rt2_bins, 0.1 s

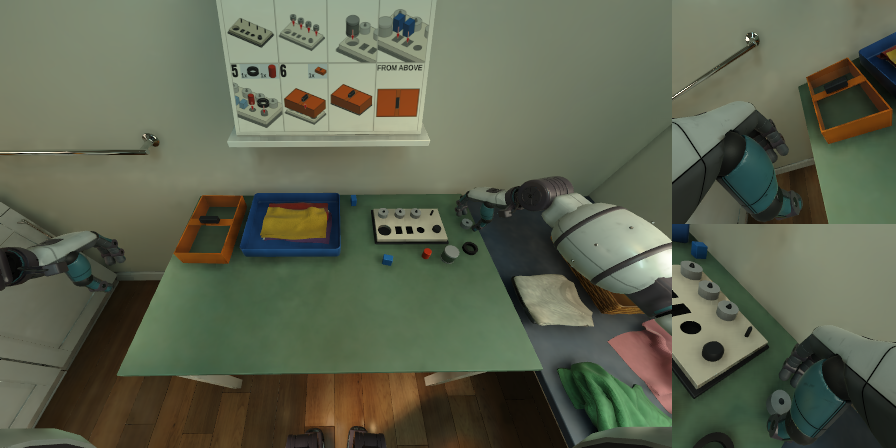R 700 -465 41, -1 -1 -100, 94 35 -1, 52, tips 21 22 153, 30 94 155, 6 94 155. L 440 548 161, -1 -1 -100, -97 -26 1, 56, tips 22 -19 154, 30 -96 155, 6 -96 155. Base. Head 0 52. Camera 171 0 692, 61 0 -79, 0 -100 0

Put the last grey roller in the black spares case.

0 128 128 124 128 128 128 143 128 128 128 128 128 128 128 128 128 128 128 128 128 128 128 134 128 128 128 128 128 128 128 128 128 128 128 128 128 128
